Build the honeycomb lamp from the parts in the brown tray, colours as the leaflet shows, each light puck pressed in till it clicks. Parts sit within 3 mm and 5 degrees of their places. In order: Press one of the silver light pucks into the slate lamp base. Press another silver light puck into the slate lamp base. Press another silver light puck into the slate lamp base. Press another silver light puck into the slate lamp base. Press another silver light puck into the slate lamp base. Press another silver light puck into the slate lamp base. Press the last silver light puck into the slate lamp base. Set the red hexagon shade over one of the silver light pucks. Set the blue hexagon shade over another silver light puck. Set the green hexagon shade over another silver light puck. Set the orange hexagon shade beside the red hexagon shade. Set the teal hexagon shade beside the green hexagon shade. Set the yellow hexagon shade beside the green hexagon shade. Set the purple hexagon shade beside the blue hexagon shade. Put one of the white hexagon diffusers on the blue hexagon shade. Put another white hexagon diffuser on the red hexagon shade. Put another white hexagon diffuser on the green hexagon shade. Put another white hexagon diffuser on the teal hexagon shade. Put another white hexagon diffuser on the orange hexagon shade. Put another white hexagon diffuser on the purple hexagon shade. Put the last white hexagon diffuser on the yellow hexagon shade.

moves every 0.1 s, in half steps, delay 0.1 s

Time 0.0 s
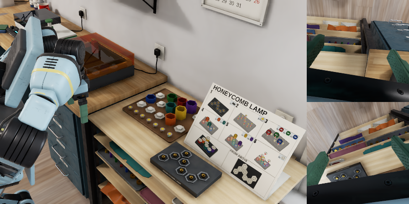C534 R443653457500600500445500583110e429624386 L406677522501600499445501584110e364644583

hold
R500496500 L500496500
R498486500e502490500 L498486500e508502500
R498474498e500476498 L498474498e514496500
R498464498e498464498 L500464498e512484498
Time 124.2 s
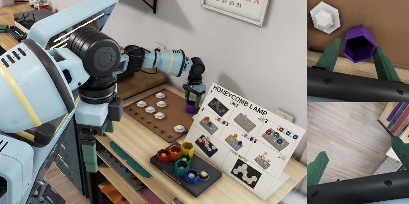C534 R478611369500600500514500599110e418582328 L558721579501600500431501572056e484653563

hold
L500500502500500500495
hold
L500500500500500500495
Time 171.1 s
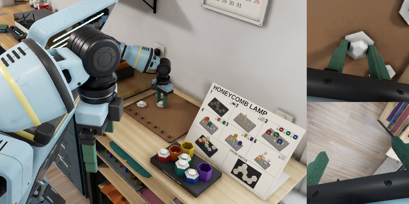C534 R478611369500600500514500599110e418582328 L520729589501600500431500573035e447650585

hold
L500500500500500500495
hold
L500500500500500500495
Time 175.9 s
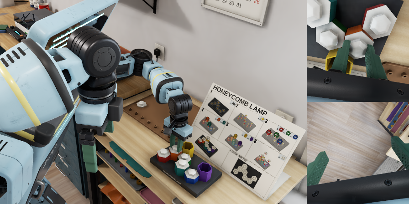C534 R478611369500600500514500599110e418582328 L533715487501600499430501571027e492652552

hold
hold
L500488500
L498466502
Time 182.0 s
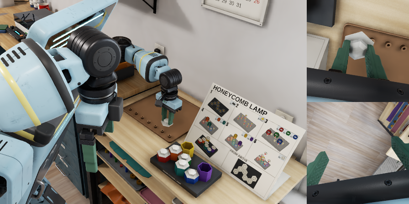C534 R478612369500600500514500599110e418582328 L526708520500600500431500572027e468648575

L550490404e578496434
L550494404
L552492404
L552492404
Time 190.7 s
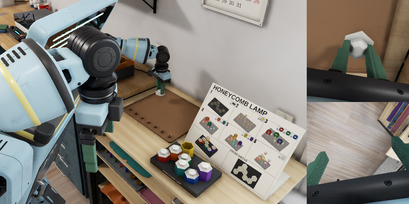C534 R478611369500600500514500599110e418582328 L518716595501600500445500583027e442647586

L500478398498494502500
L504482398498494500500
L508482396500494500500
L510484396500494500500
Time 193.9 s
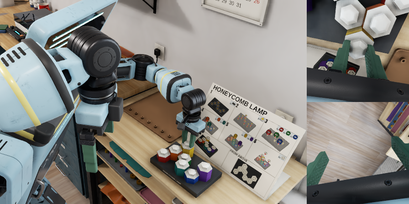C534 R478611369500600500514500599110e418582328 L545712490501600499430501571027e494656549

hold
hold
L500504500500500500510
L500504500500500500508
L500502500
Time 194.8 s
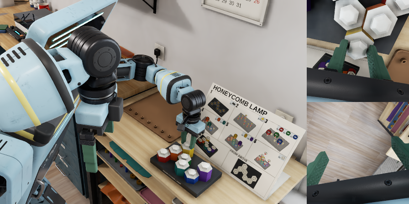C534 R478611369500600500514500599110e418582328 L545712490501600499430501571035e494656549

L496464496500500500540
L492452488500500500539
L484444478e506472496
L476438468
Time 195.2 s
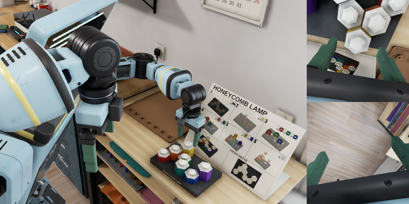C534 R478611369500600500514500599110e418582328 L543704488501600499430501571076e494654549

L466434460
L462434454
L460440450
L460446450
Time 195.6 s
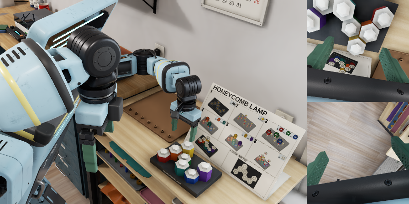C534 R478611369500600500514500599110e418582328 L536690479501600499430501571079e497648546

L464452456
L470460464
L480472474
L486482484e504484488
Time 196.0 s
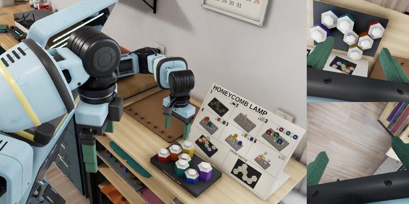C534 R478611369500600500514500599110e418582328 L529680470501600499430501571079e500643539

L492492492
hold
hold
L502500500
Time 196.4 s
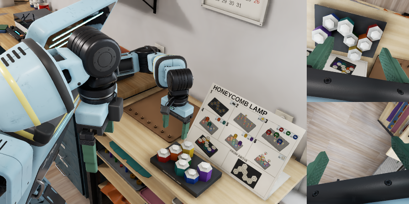C534 R478612369500600500514500599110e418582328 L528679469501600499430501571079e500641539

hold
hold
hold
hold
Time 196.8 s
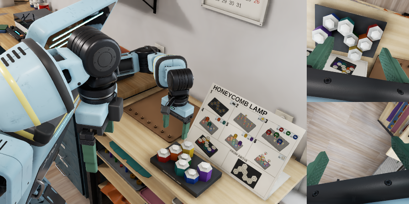C534 R478611369500600500514500599110e418582328 L528679469501600499430501571079e500641539

hold
hold
hold
hold
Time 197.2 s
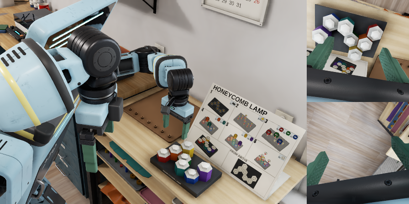C534 R478611369500600500514500599110e418582328 L528679469501600499430501571079e500641539

done
